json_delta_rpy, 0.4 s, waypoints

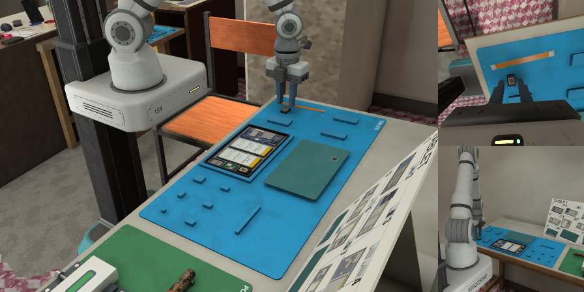R 427 216 32, 0 -1 -100, 100 -4 0, 29. Base. Camera 944 -749 568, -53 66 -53, 80 60 -6

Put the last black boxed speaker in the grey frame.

{"arm": {"position": {"x": 1.1, "y": -2.3, "z": -16.0}, "rotation": {"roll": 0.1, "pitch": 0.0, "yaw": 0.0}}, "base": {"forward": -0.2, "left": 0.0, "turn_left": 0.0}}
